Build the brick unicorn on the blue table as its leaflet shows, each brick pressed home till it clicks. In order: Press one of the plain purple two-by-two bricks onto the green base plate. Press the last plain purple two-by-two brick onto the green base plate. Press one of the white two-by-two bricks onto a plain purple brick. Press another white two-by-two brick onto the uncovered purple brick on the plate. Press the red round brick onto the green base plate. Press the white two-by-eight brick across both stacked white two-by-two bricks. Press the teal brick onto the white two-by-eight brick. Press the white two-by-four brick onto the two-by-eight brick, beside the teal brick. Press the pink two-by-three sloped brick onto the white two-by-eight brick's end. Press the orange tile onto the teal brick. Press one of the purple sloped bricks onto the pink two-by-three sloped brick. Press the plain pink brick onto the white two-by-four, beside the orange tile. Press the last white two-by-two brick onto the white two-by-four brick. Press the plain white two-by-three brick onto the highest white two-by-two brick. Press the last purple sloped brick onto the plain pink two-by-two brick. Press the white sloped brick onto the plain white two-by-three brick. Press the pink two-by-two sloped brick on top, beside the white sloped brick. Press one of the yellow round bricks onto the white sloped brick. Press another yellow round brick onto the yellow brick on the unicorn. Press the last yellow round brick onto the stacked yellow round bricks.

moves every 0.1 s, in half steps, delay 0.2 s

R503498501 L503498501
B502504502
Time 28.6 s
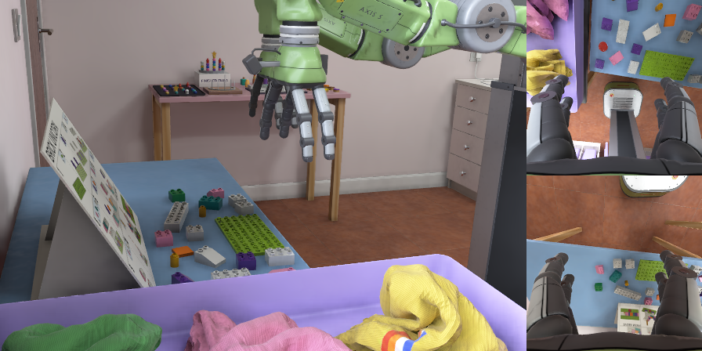C518 R508568579500600500541500409126t518426647i518574647m482574647r482426647e580528593 L513557473500600500459500591126t518574647i518426647m482426647r482574647e587510493

B508516508
L503500496 B515530516
B520542522
B522548526
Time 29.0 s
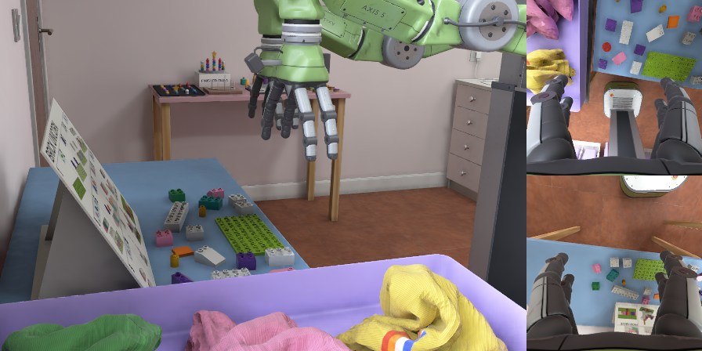C518 R507568574500600499543499410126t518426647i518574647m482574647r482426647e580528590 L514556469500600499457501590126t518574647i518426647m482426647r482574647e587510489

B522549526
R504498503 B520542522
B514530516
B507514508
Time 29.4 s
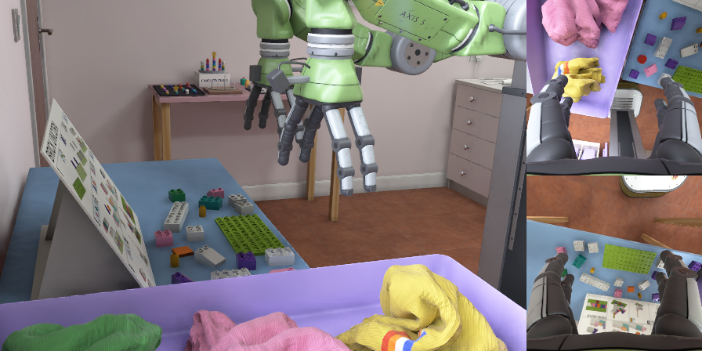C518 R507568538500600501549501413126t518426647i518574647m482574647r482426647e578528564 L522558433500600501451499587126t518574647i518426647m482426647r482574647e592510464

hold
hold
hold
hold
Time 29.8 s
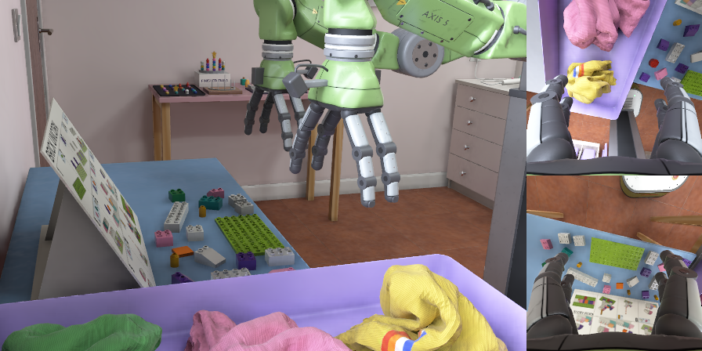C518 R507568531500600500551500414126t518426647i518574647m482574647r482426647e578528553 L525557427500600500449500586126t518574647i518426647m482426647r482574647e595510454

hold
hold
hold
hold
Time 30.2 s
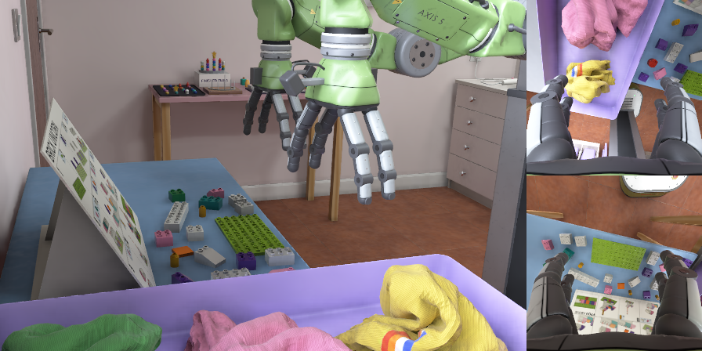C518 R507568531500600500551500414126t518426647i518574647m482574647r482426647e577528554 L524557427500600500449500586126t518574647i518426647m482426647r482574647e595510454

hold
hold
R502506499e497506499 L502506499e497506499
R502520499e497520499 L504520498e497520499
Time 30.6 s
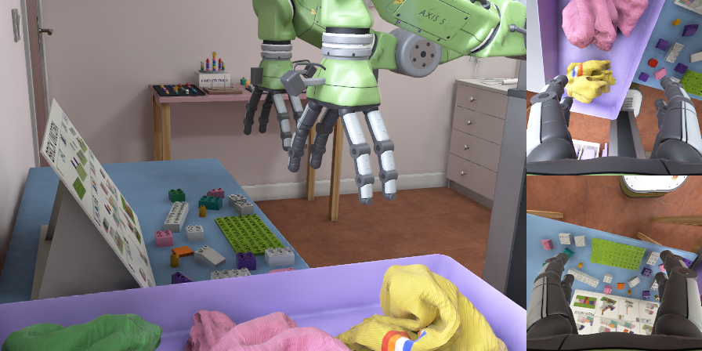C518 R507568531500600500551500414126t518426647i518574647m482574647r482426647e578528553 L524557427500600500449500586126t518574647i518426647m482426647r482574647e595510454

R502536499e497536499 L504536498e499536498
R502546499e497546499 L502546499e497546499
R503550501e499550498 L501550502e497548499
R503546501e497548499 L501546502e497546499
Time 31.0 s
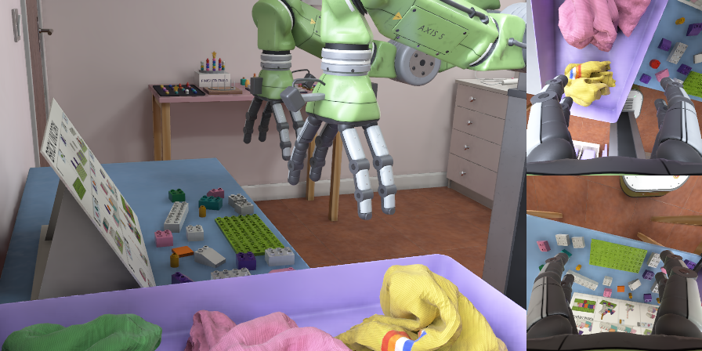C518 R507573531500600500551500414126t518426647i518574647m482574647r482426647e578532554 L524561427500600500449500586126t518574647i518426647m482426647r482574647e595514454

R503536501e497542499 L503536501e497542499
R503520501e497526499 L504520500e497526499
hold
hold
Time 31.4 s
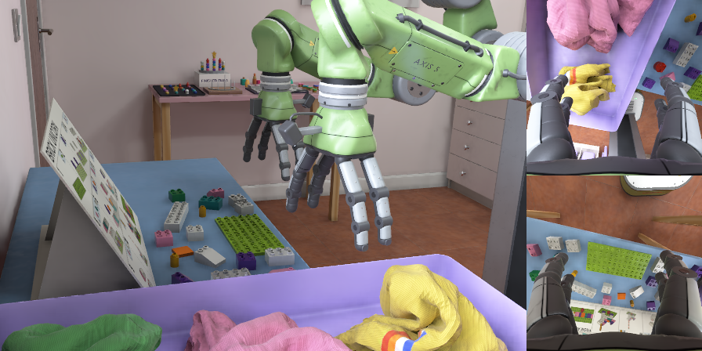C518 R507583531500600500551500414126t518426647i518574647m482574647r482426647e578542554 L524572427500600500449500586126t518574647i518426647m482426647r482574647e595524454

L503500501
hold
hold
R502488492500496500500t500505500i500495500m500495500r500505500 L507490496500496500500t500494500i500506500m500506500r500494500
R507478478500490500500t500511500i500489500m500489500r500511500e491494491 L518482491500488500500t500489500i500511500m500511500r500489500
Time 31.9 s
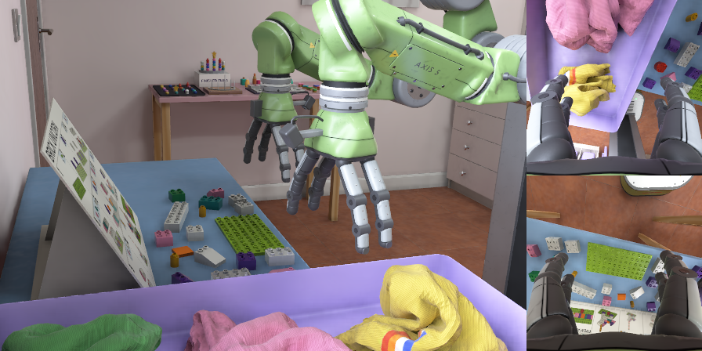C518 R507583531500600500551500414126t518426647i518574647m482574647r482426647e578543554 L524572427500600500449500586126t518574647i518426647m482426647r482574647e595525454

R512476450500476500500t500511500i500489500m500489500r500511500 L536484479500476500500t500489500i500511500m500511500r500489500
R519482424500464500500t500509499i500489499m500489499r500511499 L554488465500462500500t500491500i500511500m500511500r500489500
R522488405500456500500t500506500i500489500m500489500r500511500 L567496455500452500500t500494500i500511500m500511500r500489500
R524498397500452500500t500505500i500489500m500489500r500511500 L572506453500448500500t500495500i500511500m500511500r500489500
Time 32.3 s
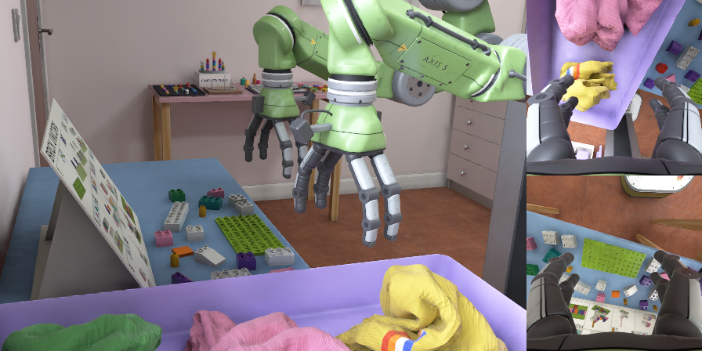C518 R508580526500600500559500419111t518436647i518563647m482563647r482437647e577542552 L528570424500600500441500581111t518564647i518436647m482436647r482564647e597525454

R526506396498452501500t500506500i500488500m500488500r500512500 L575516453500446500500t500495500i500511500m500511500r500489500
R524512397498452501500t500507500i500490500m500490500r500510500 L573522454500448500500t500493500i500511500m500511500r500489500
R523516397498450501500t500508500i500496500m500496500r500504500 L564528459499454498500t500492500i500511500m500511500r500489500
R523522397497450499500t500508500i500497500m500497500r500503500e485500451 L552532466501462497500t500491500i500511500m500511500r500489500
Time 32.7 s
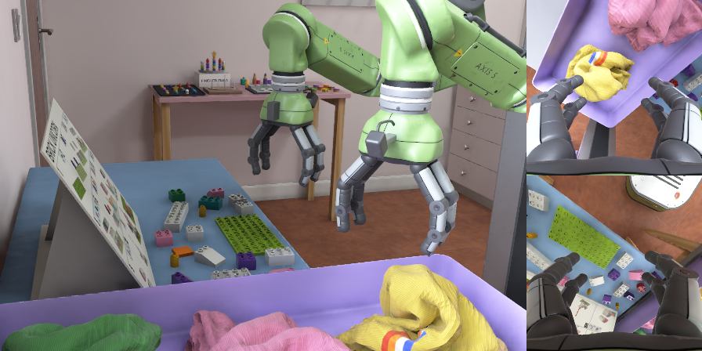C518 R512580504500600501582500443090t518444647i518550647m482550647r482450647e574540544 L542571414499600500416499553090t518556647i518450647m482450647r482550647e607529452

R524528399497452499500t500499500e487500450 L536532479501474497500t500491500i500512500m500512500r500488500e511512494
R522532400498454501500t500505500i500485499m500485499r500515499 L521528489500486500500t500491500i500511500m500511500r500489500
R521540403498454501500t500501500i500499500m500499500r500501500e492504468 L510520497498494501500t500492500i500505500m500505500r500495500e504522500
R522548409496456502500t500505500i500502500m500502500r500498500 L504512500t500490500i500504500m500504500r500496500
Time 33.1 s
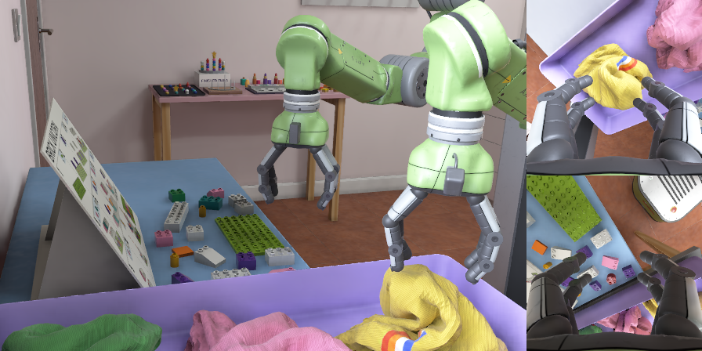C518 R517584482501600501597500477076t518452647i518544647m482544647r482456647e570540534 L553578407500600500404500527065t518545647i518463647m482463647r482537647e614535450

R519558420497462499500 L501504502t500497499i500505499m500505499r500495499
R513562434497470499500 Lt500488497i500520494m500520494r500480494
R509558461496482502500 Lt500496500i500501500m500501500r500499500
R503546485496492502500 Lt500497501
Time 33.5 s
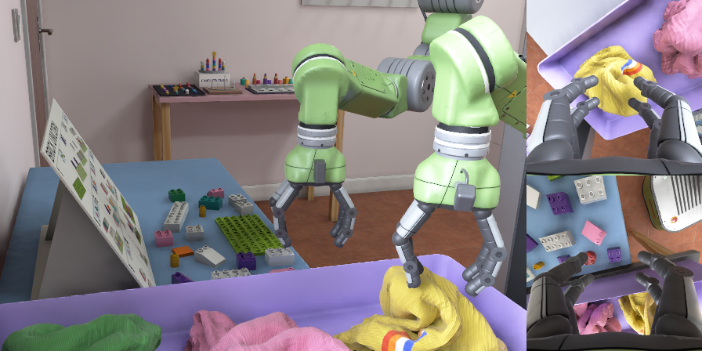C518 R521595462500600501600500509070t518456647i518542647m482542647r482458647e568540522 L555581406500600500403500525048t518534647i518470647m482470647r482530647e615538451

R502532499 L502498504
R501518502
Lr500502500
Li500499500m500499500
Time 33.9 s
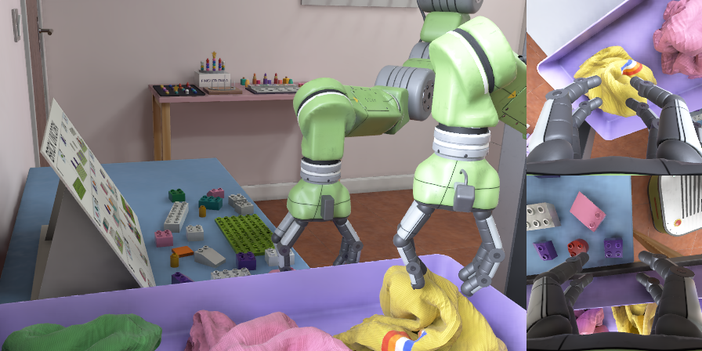C518 R522605456500600501598500517070t518457647i518543647m482543647r482457647e568544519 L555581406500600500403500525041t518530647i518473647m482473647r482527647e615538451

R499500503
hold
hold
hold
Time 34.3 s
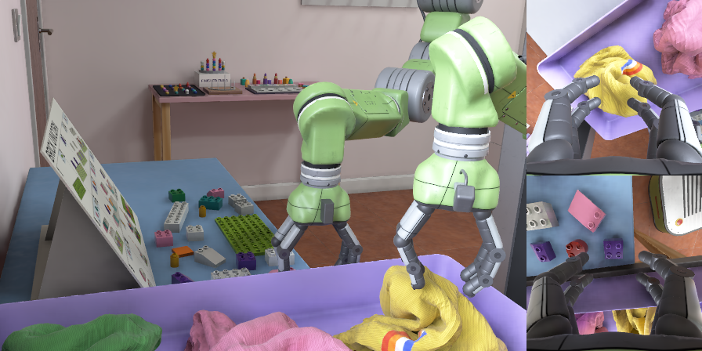C518 R522606456500600500599500517070t518457647i518543647m482543647r482457647e568544519 L555581406500600500403500525042t518529647i518471647m482471647r482529647e615538451

R501498502500498500500
hold
L502496504
hold
hold
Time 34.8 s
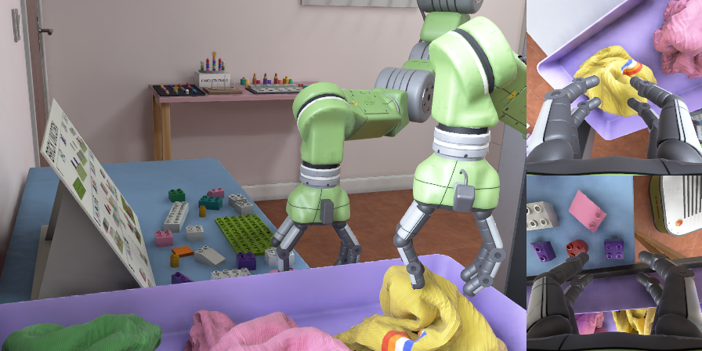C518 R522606456500600500598500518070t518457647i518543647m482543647r482457647e568544519 L555581406500600500403500525042t518529647i518471647m482471647r482529647e615538451

hold
R502510504t500505500i500494500m500494500r500506500
R502522504t500511500i500489500m500489500r500511500
R502526504t500512500i500488500m500488500r500512500
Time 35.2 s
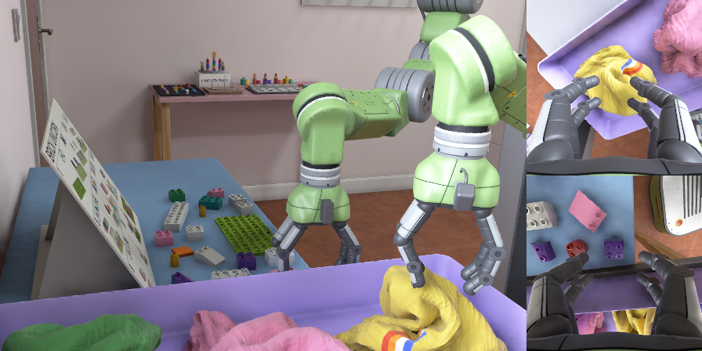C518 R522606456500600500598500518070t518457647i518542647m482542647r482458647e568544519 L555581406500600500403500525042t518529647i518471647m482471647r482529647e615538451

R501522502498502501500t500512500i500488500m500488500r500512500
R501518502t500512500i500488500m500488500r500512500
R501512502t500513500i500488500m500488500r500512500
Rt500513500i500488500m500488500r500512500
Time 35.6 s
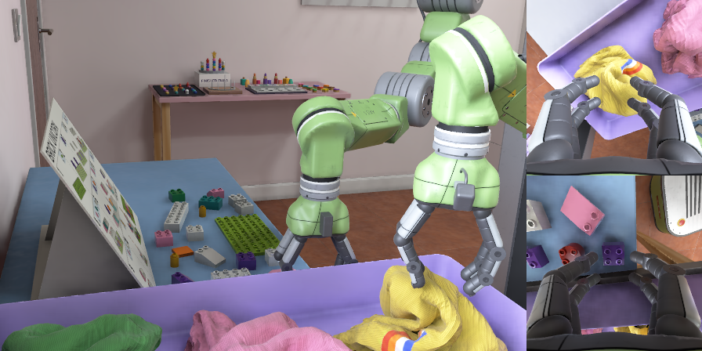C518 R522612457500600500599500517041t518472647i518529647m482529647r482471647e568546519 L555581406500600500403500525042t518529647i518471647m482471647r482529647e615538451

Rt500505498i500493498m500493498r500507498
Rt500515493i500476490m500480491r500520491
R501498502t500525486i500462479m500469482r500531482
R501484502t500529484i500459476m500470481r500530481
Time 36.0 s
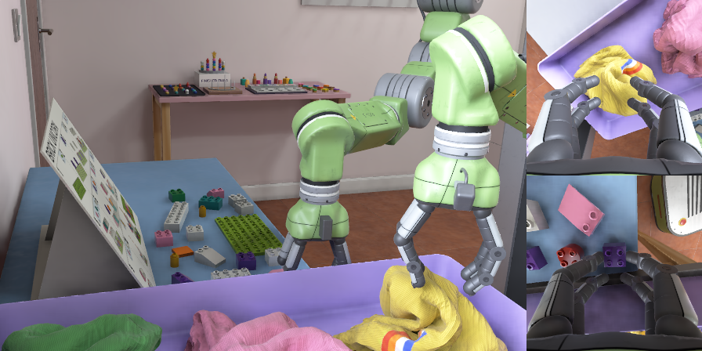C518 R522613457500600500599500517027t518479647i518522647m482515646r482484646e568547519 L555581406500600500403500525042t518529647i518471647m482471647r482529647e615538451

R500466504t500532484i500457475m500475485r500525485
R495454516500498500500t500531485r500524486
R487452534m500476486
R473458564502496499500m500476485r500524485e495502534 Le497498499
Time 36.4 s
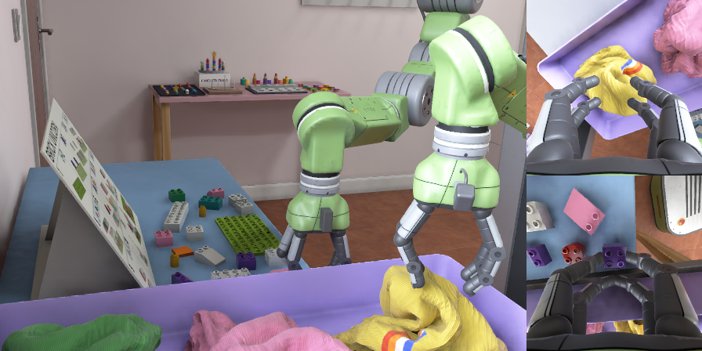C518 R522608457500600499598500517025t518481646i518521646m482505640r482495640e568546520 L555581406500600500403500525042t518529647i518471647m482471647r482529647e615538451

R460468591502494499500
R455482603500492500500
R452490607500492500500
R452498607502492499500
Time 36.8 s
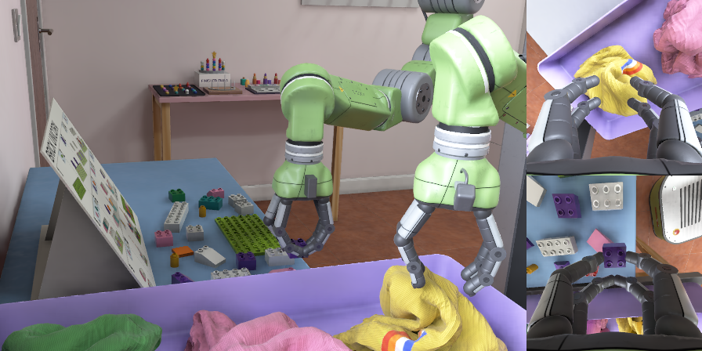C518 R517601469500600500598500520025t518481646i518521646m482505641r482495641e568546527 L555581406500600500403500525042t518529647i518471647m482471647r482529647e615538451

R452504607502492499500
R456514600503492501500
R463522588503494501500
R474528561501496502500
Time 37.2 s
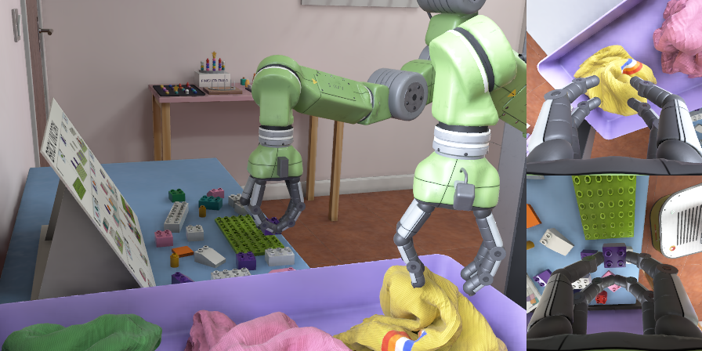C518 R505600494500600499596500527025t518481646i518521646m482505641r482495641e568547538 L555581406500600500403500525042t518529647i518471647m482471647r482529647e615538451

R487532534
R494526514 L503500501
R500516504
R503508501
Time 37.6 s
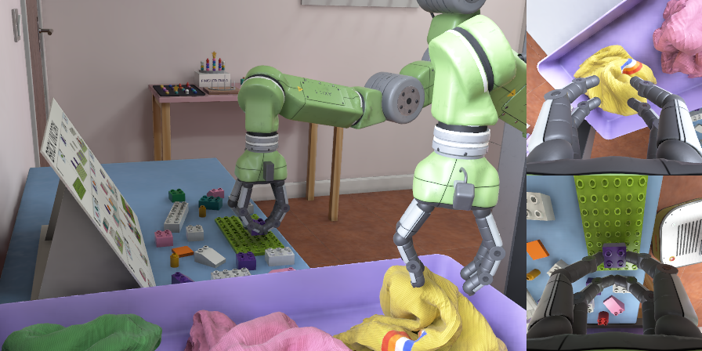C518 R501607506500600500596500529025t518481646i518521646m482505641r482495641e568550543 L555581406500600500403500525042t518529647i518471647m482471647r482529647e615538451

hold
hold
hold
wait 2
R503496501
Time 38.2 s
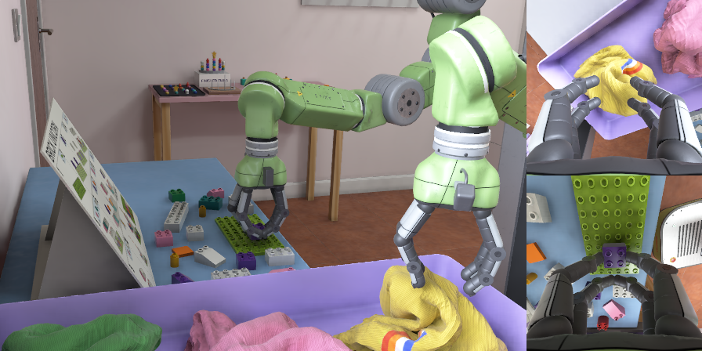C518 R501608506500600500596501529025t518481646i518521646m482505641r482495641e568551544 L555581406500600500403500525042t518529647i518471647m482471647r482529647e615538451

hold
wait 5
R499502498501500497500
R496506497
R497506499501500497500
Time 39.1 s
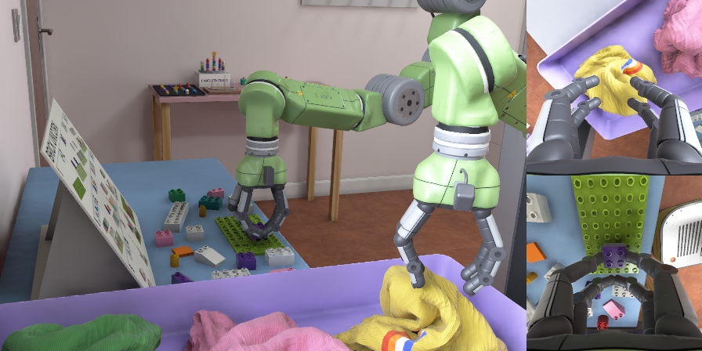C518 R501608506499600500596501529025t518481646i518521646m482505641r482495641e568551544 L555581406500600500403500525042t518529647i518471647m482471647r482529647e615538451

R501506502
R501504502
R503506501
R503506501
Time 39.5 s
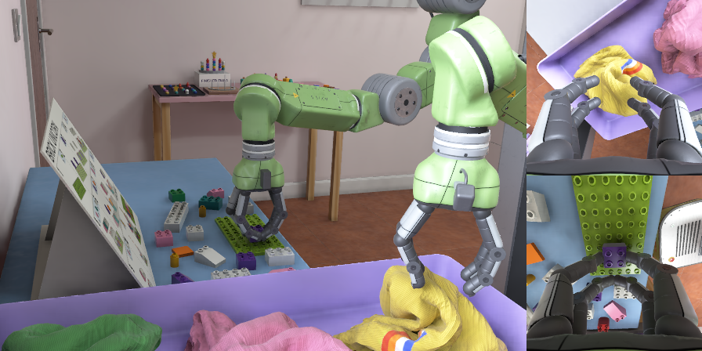C518 R500610505502600501596498529025t518481646i518521646m482505641r482495641e567550543 L555581406500600500403500525042t518529647i518471647m482471647r482529647e615538451

R503506501
R503510501
R504516503
R506518503
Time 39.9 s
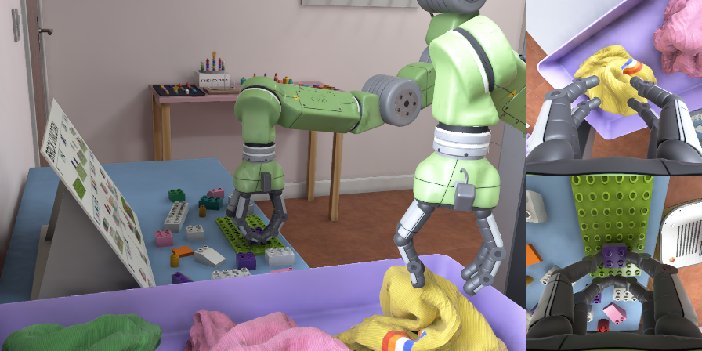C518 R500611505501600501596499529025t518481646i518521646m482505641r482495641e567551543 L555581406500600500403500525042t518529647i518471647m482471647r482529647e615538451

R506518503
hold
hold
hold
